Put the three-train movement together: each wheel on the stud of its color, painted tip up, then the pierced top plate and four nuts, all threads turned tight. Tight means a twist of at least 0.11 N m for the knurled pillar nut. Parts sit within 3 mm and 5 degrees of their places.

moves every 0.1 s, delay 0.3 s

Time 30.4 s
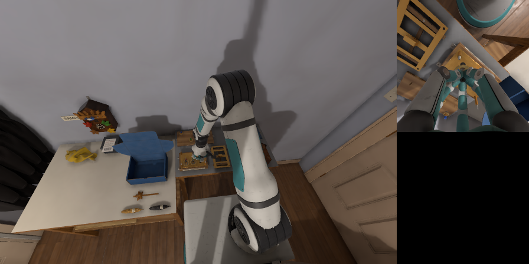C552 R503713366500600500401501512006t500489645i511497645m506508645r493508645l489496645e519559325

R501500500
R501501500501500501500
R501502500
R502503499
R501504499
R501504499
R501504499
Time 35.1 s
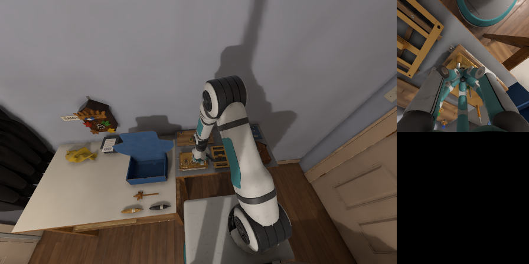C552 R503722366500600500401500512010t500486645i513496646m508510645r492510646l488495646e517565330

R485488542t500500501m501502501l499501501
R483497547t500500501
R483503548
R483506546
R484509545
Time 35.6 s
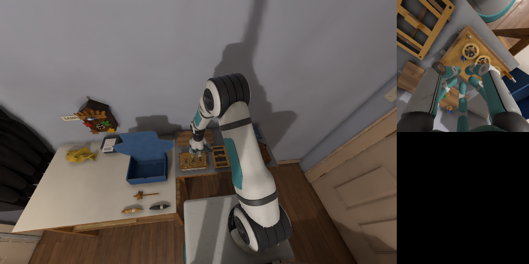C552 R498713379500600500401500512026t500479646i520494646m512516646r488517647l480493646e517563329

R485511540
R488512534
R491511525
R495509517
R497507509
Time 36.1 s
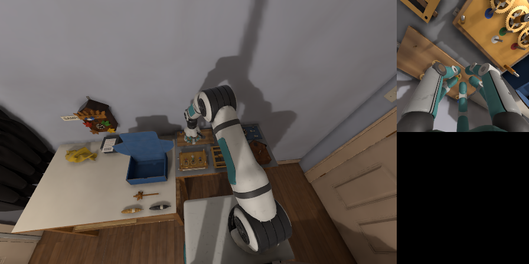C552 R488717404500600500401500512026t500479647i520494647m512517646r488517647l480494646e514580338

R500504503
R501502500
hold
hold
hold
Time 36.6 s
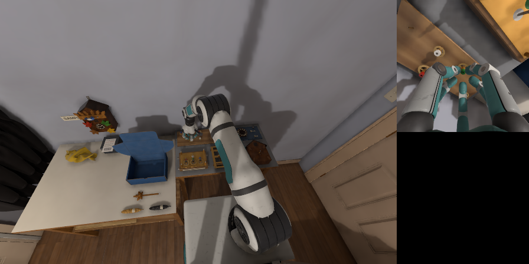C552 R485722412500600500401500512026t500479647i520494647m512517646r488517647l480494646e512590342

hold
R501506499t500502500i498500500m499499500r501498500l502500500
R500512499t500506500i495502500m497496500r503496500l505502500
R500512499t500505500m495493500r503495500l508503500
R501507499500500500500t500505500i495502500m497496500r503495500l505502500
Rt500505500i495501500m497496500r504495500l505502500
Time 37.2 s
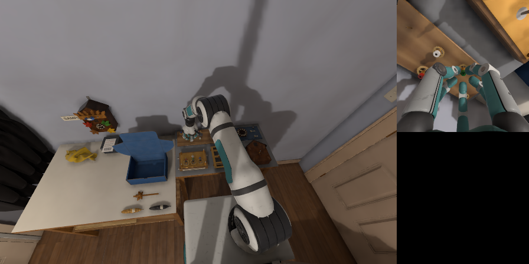C552 R485724413500600500401500512025t500480647i519494647m512516646r488516647l481494646e512591343

Rt500503500r502497500l502500500
R501499499t500504498i493502497m496494497r504494497l507502497
Rt500509494i486505491m491488491r509488491l514505491
R501498499t500512493i484505489m489486489r511486489l517506489
R501495499i485505490m490487491r510487490
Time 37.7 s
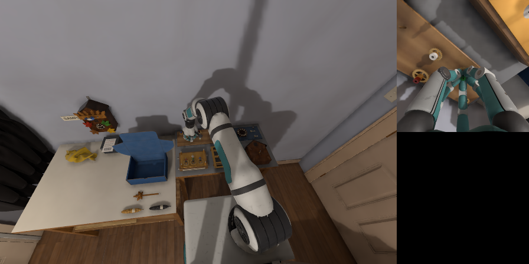C552 R485727413500600500401500512011t500487647i513496647m508511647r492511647l488496647e512594343

R501489499t500509495i487505492m492489492r509489491l514503492
R501482497
R502477488500498500500
R504475477500497500500m491488492
R506475463500495500500
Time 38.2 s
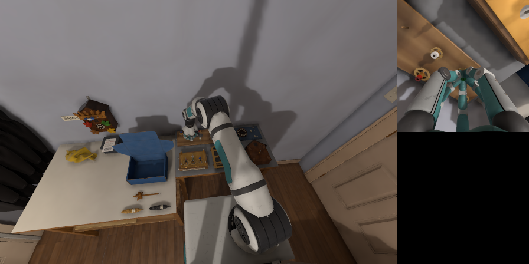C552 R485725412500600500401500512007t500489645i511496646m507509646r493509646l490497646e512592343

R507477453500493500500
R507481447500492500500
R507485446499492500500t500510494i485506490m490486489r510488490l516504490
R508490450499493500500t500508495i487506492m491488491r509490492l514503491
R507496456499494500500t500510495i486506491m490487490r510488491l516503490
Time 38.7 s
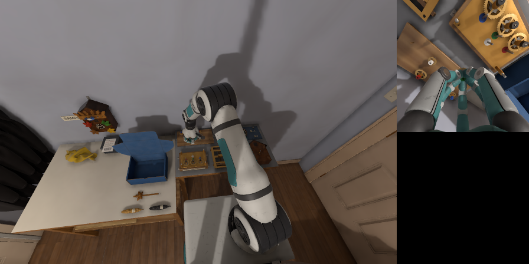C552 R487712395500600501400500503006t500489646i511496646m507509646r493509646l490497646e513574335

R505503467499495500500t500508495i488506492m491488491r509490492l514503491
R503507479i488505493m492489492r509491493l513503492
R502507490500499500500t500508495i489505493r508491493
R502505496t500508496
hold
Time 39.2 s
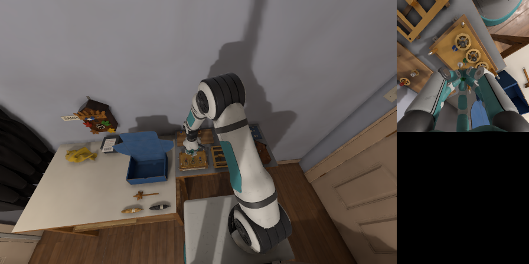C552 R490710373500600500400500492006t500489646i511496646m507509646r493509646l490497646e513561325

hold
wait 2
Rm492490492r508492493l513502492
Rt500507496r508492494l512502493
Ri490505494m492490493
Rl512502493
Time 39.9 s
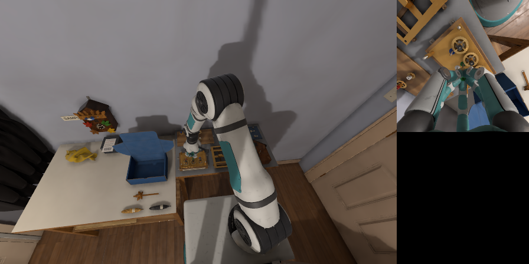C552 R490712371500600500400500491007t500489646i511496646m507509646r493509646l490497646e513562325

hold
R501500499
R501501499
R501503499
R501504499i490504494r507493494
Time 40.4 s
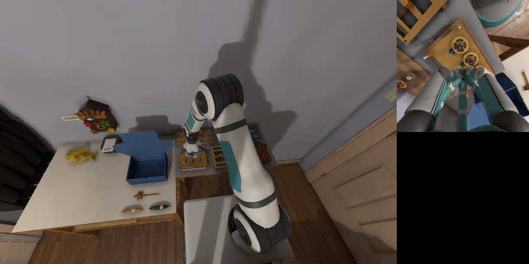C552 R490712372500600500400500491007t500489646i511496646m507509646r493509646l490496646e513562325

R501504499
R501504499
R501504499
R501504499
R501504499
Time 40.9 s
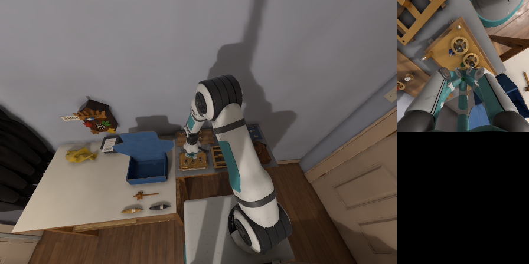C552 R490714372500600500400500491007t500489646i511496646m507509646r493509646l490496646e512563326

R501504499
R501504499
R501504499
R501504499
R501504499
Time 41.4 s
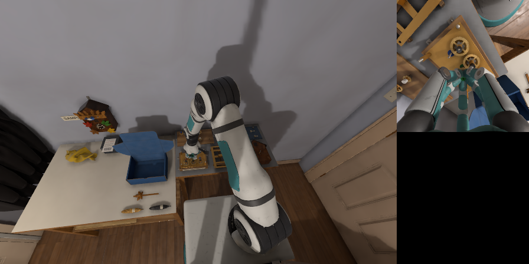C552 R490717371500600500400500491007t500489646i511496646m507509646r493509646l490496646e512565327

R501504499
R501505499
R501505499
R501504499
R501499499
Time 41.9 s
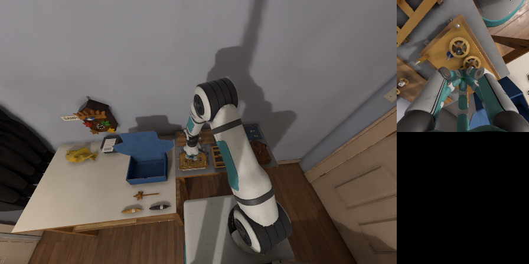C552 R490720371500600500400500491007t500489646i511496646m507509646r493509646l490496646e511567329

Rt500508495i489506493m491488491r508492494l513503492
hold
hold
hold
hold
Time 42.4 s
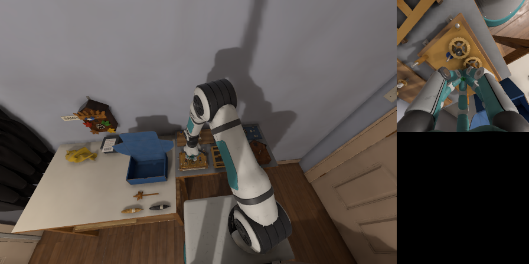C552 R490721371500600500400500491007t500489646i511496646m507509646r493509646l490496646e510568329

Ri489505493m492488491r507492494
Rt500504498i495502497m496494496r503496497l506502497
Rt500499500i500500501m500500501r500501500l500500501
Ri501500500m500501500l499500500
R501499499m500501500r500501500
Rt500500499i501500499m500501499l499500499
Rt500499499i502500499m501501499r500501499l499500499
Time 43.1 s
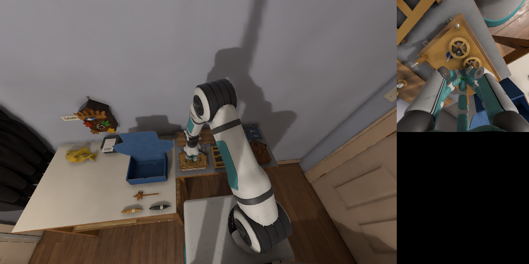C552 R490721371500600500400500491009t500487646i512495647m507510647r492510646l489496647e511568329

Ri502500500l499500500
Rl499500500
Rt500501500
Ri502500501l498500500
hold
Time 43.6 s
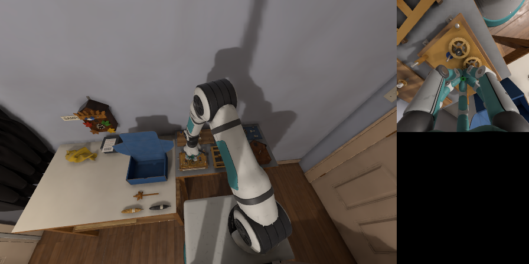C552 R490721371500600500400500491012t500486645i513495645m508511646r492511646l489495645e511568329

hold
R501490500t500498500i505500501m501501500r498501500l496500500
R502482505t500494500i510499501m504505500r496505500l491498501
R505481522500502500500t500493501i507499501m504505501r496505501l493498501
R508485540500504500500i504499500
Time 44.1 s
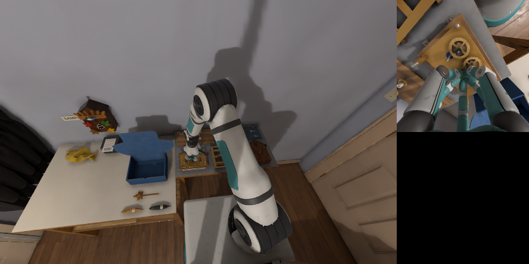C552 R490721371500600500400500491012t500486646i513495646m508512646r492511646l488495645e511568329

R510492551501505500500i500499500
R511498554501505500500
R511502554501506500500r499501500
R510504555502506500500
R510506555502506500500
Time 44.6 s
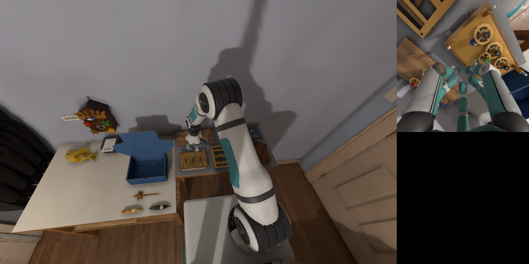C552 R493714390500600501400500497025t500479646i520494646m512516647r488516646l480493646e515568331

R510508553501505500500
R510510548501505501500
R509511542502504501500
R507510531502503500500
R504509520502502500500
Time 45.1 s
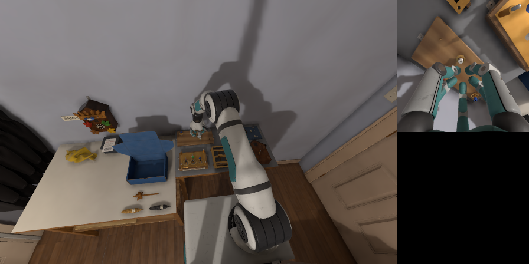C552 R498718419500600501400500507026t500479646i520493646m512516647r488517646l480493646e519585343

R503506511
R502503504
R501501501
hold
hold
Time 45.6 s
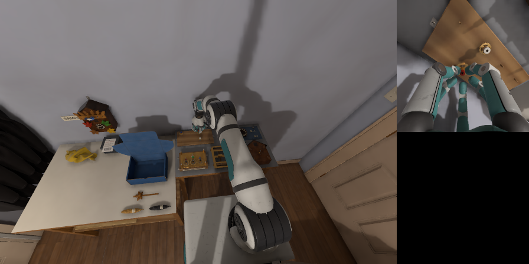C552 R500723432500600503401499511026t500479646i520493646m512516647r487517646l480493646e521601348

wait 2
R501505498t500503500i497501500m498497500r502498500l502501500
R501512498t500507500i494502500m497496500r504495500l506502500
R501512499t500505500i491503500r506492500l509503500
R501507500500501500500t500505500i496502500m496495500r503496500l504501500
R502502499t500505500i495502500m497496500r503496500l505502500
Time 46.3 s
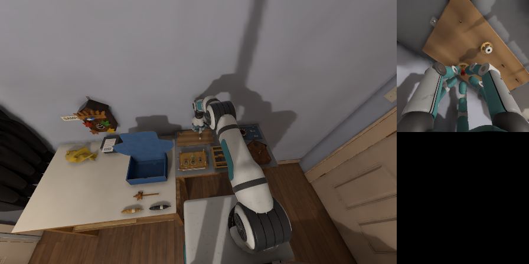C552 R500724432500600504401499511025t500480647i519494646m512516647r488517646l480493646e521603349

Rt500502499i497501498m498497498r502497498l502501498
Rt500507496i490503494m494492494r507491494l510503495
Rt500511493i483505489m490487489r511485489l516505490
R501498499t500514492i481506487m489485488r512483487l519506488
R501495499
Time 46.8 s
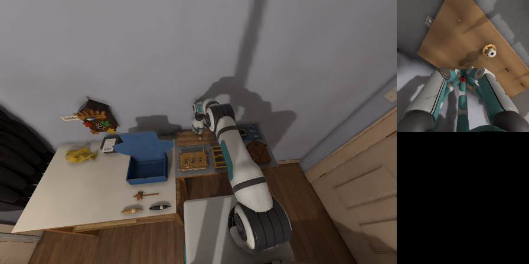C552 R500728432500600504401499512010t500487647i512496647m508510647r492511647l487496647e521606349

R501489499
R500483497500499500500
R497480488500497500500r512484487l518504488
R493480477500495500500
R488482464500492500500
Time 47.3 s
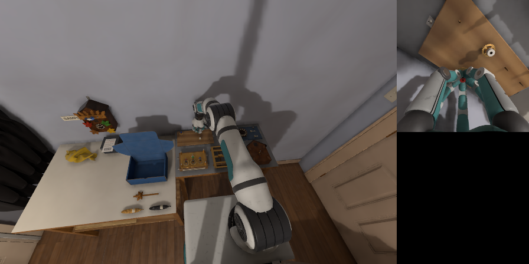C552 R500726432500600503401499512006t500489645i511496645m506508645r493509646l489497645e521604349

R484484454499489500500
R483486449499488500500
R483488448500487500500
R483489448500487500500i481507488m490487490
R483491448499488500500
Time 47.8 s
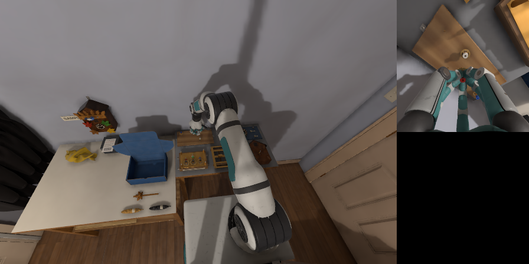C552 R495717418500600503400500500006t500489646i511496645m506508645r493509646l490497645e518586343

R483492448499488500500
R483494449499488501500
R485496453499489501500
R487499459500490500500
R490501470500492500500
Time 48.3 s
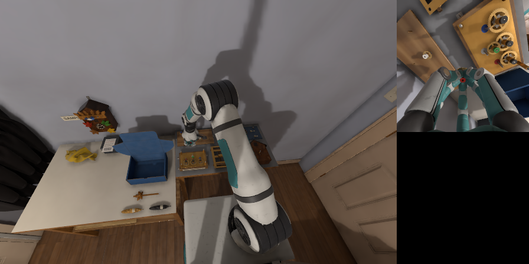C552 R485712390499600503403500477006t500489646i511497646m506509645r493509646l489497645e512569331

R494503479499495500500
R498503488
R500503495
R500501498
hold
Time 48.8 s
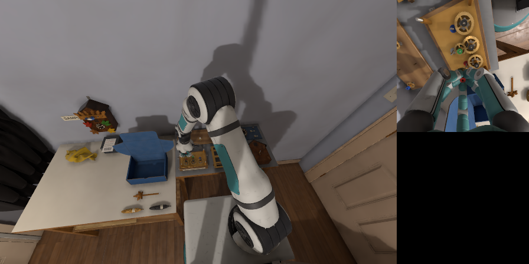C552 R479712371498600503408500461006t500489646i511497646m506509645r493509646l489497645e507563323

Rt500513492i481506487m491488491r513484487l518503489
hold
hold
R502499499501499501500
R502500499
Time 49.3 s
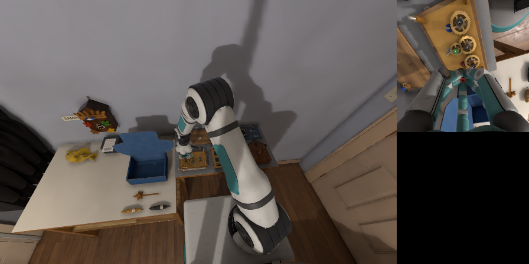C552 R478713370498600502408499461006t500489645i511497646m506509645r493509646l490497645e507563323

R502502499
R501504499
R501504499
R501504499
R501504499
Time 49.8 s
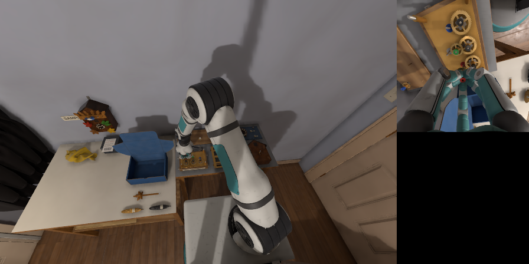C552 R478714370498600503408499460006t500489645i511497646m506509645r494509646l490497645e507563323

R501504499
R501504499
R501504500
R501504500
R501504499
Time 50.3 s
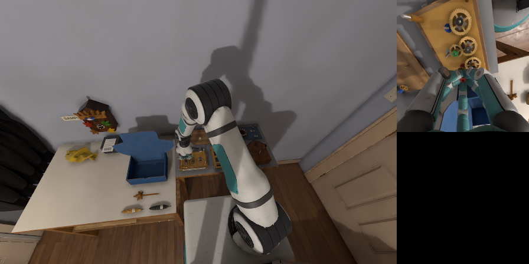C552 R478717370498600503408499460006t500489645i511497646m506509645r494509646l490497645e506565325

R501504499
R501504499i480506486m492488492r512483486l519503488
R501505499
R501505499
R501504499
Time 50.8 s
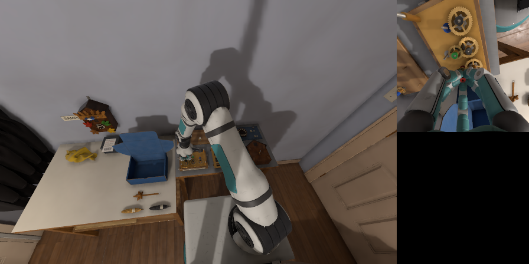C552 R478720370498600503408499460006t500489645i511497646m506509645r494509646l490497645e505567326

R501504499
R501504499
R501504499
R501503499
hold
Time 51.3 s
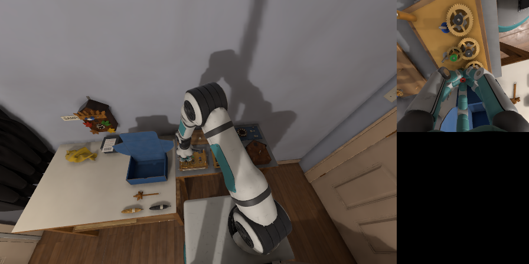C552 R478723370498600503408499460006t500489645i510496646m507509645r493509646l490496645e504569327

R501499499
hold
Ri481508486m492489492r513484486
hold
hold
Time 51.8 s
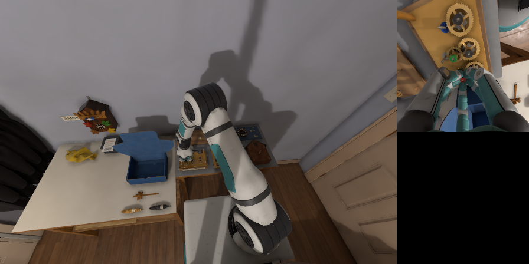C552 R478723370498600503408499460006t500489645i510496646m507508645r493508646l490496645e504570328

hold
Rt500509495i486505491m494492495r509488491l514502492
Rt500503499i496501498m498498499r503496498l504501498
Rt500499500i500499500m500501500r500501500l499500500
Ri501500500
Rt500499499m501501499r500500499
Rr500500499l500500499
Ri500500499
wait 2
R501491500t500498500i502500500m501502501r498502500l498499500
R501481502500501500500t500493500i507498500m504505501r495506500l493497500
R499473510500503500500t500492501m504505501l493497501
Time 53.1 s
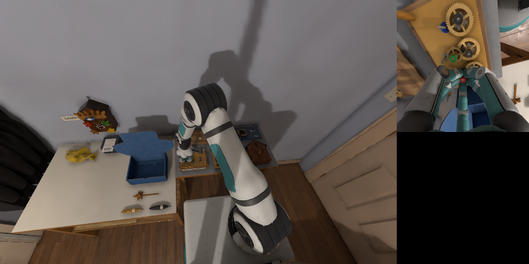C552 R478723370498600503408499460011t500487645i513496646m508511645r492511646l487496645e504570328

R496470522500506500500t500495501i505498501m503505501r497505501l495498501
R493477536500510500500
R492487546500513500500l499500501
R491497549500514500500
R490502550500515500500
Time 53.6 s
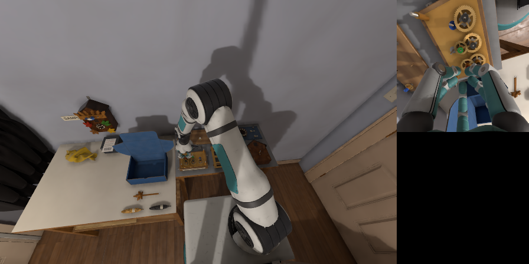C552 R477713375498600503406499465024t500479646i519494646m511515646r488516646l481493646e507565325

R490506549500515500500
R490508549500514500500
R491511548501513501500
R491513546501513501500
R492514540501512500500
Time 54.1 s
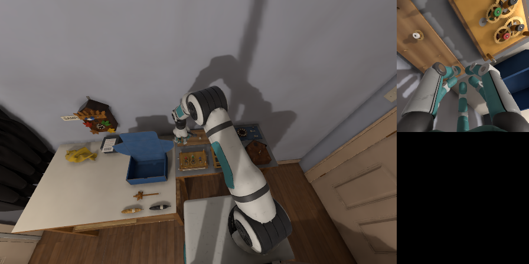C552 R472712401499600503400499490026t500479646i520494647m512517647r488517646l480493647e506578334

R493514533501510500500
R496512524501507501500
R498509515501504501500
R499506507
R500503502
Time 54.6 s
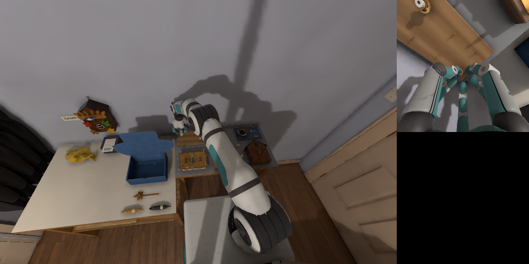C552 R467720424500600502401500513026t500479646i520494647m512517647r488517646l480493647e505604343

R501500500501500500500
hold
R501499499
hold
hold
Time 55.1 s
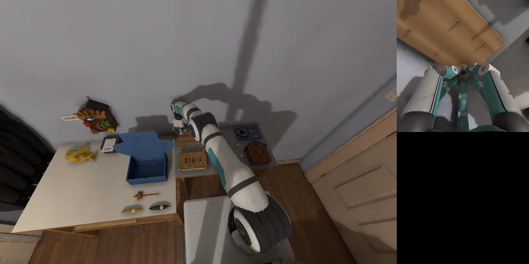C552 R466723429500600503401499517026t500479646i520494647m512517647r488517646l480493647e505614344

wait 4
R502498498
hold
R501498499
hold
R501500499t500502500i498500500m499498500r501499500l502501500
R502505498t500505500i495501500m497496500r503496500l505502500
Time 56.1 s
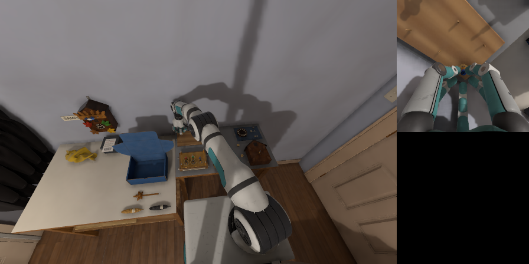C552 R466723429500600504401499517026t500479646i520494647m512517647r488517646l480493647e505613344

R502511497t500506500r505493500
R502511498i495502500m497495500r503496500l505502500
R501507499t500505500i495502500m497495500r503496500l505502500
R501503499t500504500i495502500m497496500r502497500l505502500
Rt500503498i495502497m497495497r504495497l506502497
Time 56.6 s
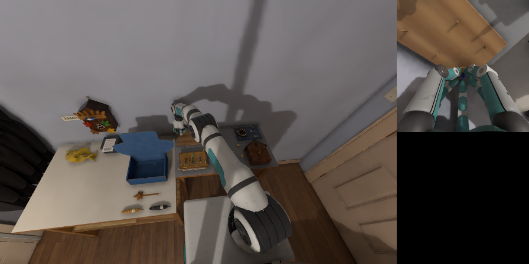C552 R466727428500600503401499517016t500484647i516494647m510514647r491513647l484495647e505615344

Rt500509495i487504492m492489492r508488492l513504492
Rt500513492i482506487m489484487r512483487l518506487
R501497499i482506488m489485488l518506488
R501494499t500513492i482506488m488485488r512485488l518505488
R501488498
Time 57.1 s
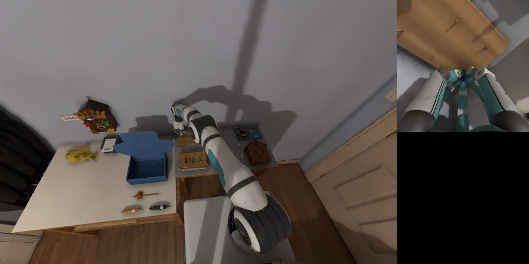C552 R466728428500600503401499517007t500488646i511496646m507509646r493509646l489497646e505617344

R502483497l518504488
R508480489500498500500i482506488
R515481479500494500500
R521482470500491500500
R525485463500490500500
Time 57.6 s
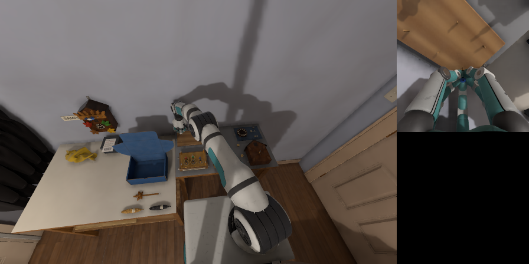C552 R466723428499600504401499516006t500489645i511496646m507508646r493508646l490497645e505613344

R527487458499488500500
R529488454499487500500
R531490453499486500500
R532491452499486499500
R532492452499487499500r513486488l518503488
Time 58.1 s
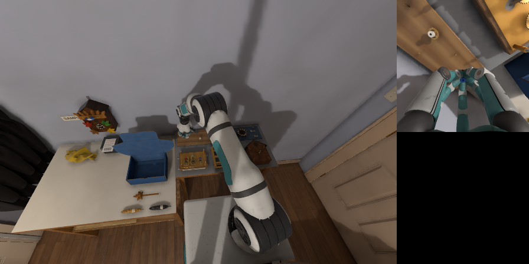C552 R478715410499600504400499498006t500489645i511496645m507508646r493508646l490497645e509586339

R531493453500487500500
R528496457500487500500
R525499461499489500500
R520501470499491500500
R515503478500494500500
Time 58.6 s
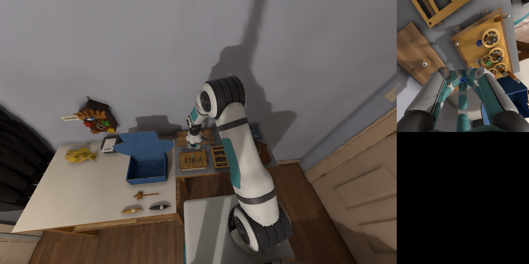C552 R494711385498600504404499473006t500489645i511496646m507508646r494508646l490497645e516566330

R509503487500496499500
R505503493
hold
hold
hold
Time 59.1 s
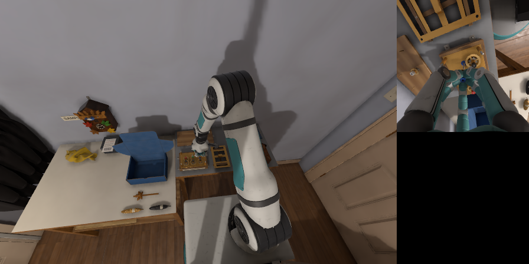C552 R502713373498600503408499460006t500489645i511496646m507508646r494508646l490497645e519560326

hold
Rl518502489
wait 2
R501500499
R501501499
R501501500
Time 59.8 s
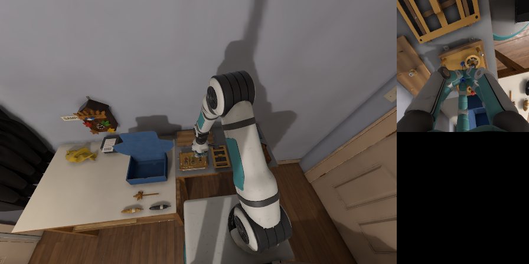C552 R502713373498600503408499461006t500489645i511496646m507508646r494508646l490497646e519560326

R501503500500500501500
R501504499
R502504498
R502504499
R501504499
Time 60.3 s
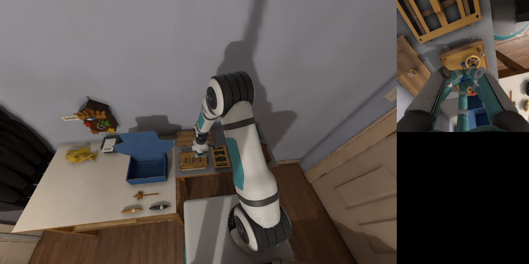C552 R502714373498600503408499461006t500489645i511496646m507508646r494508646l490496646e519561327

R501504499
R501505499
R501505499
R501504499
R501504499t500514491r514486487
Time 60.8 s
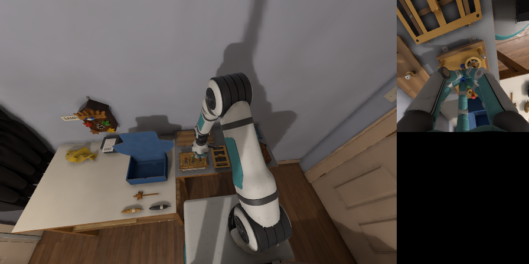C552 R502717373497600503408499461006t500489645i511496646m507508646r494508646l490496646e519563329

R501504499
R501504499
R501504500
R501504500
R501504499
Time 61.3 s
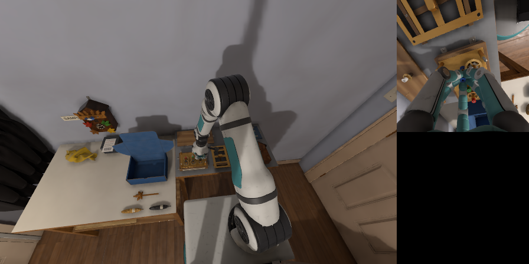C552 R502720373497600503408499461006t500489645i511496646m507508646r494509645l490496646e518565330

R501504499
R501504499
R501504499
hold
R501499499
